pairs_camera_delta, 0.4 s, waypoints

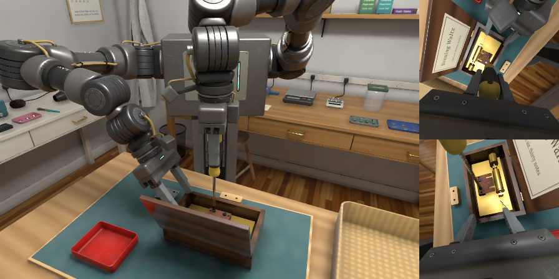R -68 137 613, 54 82 19, -37 43 -82, 59. L 12 30 535, 1 89 46, 12 -46 88, 33. Camera 488, -1 -88 -47

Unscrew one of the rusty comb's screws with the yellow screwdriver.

R: position x=+0 y=+4 z=+2 rotation rx=+0.2 ry=-0.2 rz=+0.2 grip=+1 | L: position x=-2 y=+1 z=+2 rotation rx=-0.5 ry=-47.6 rz=-24.7 grip=-32
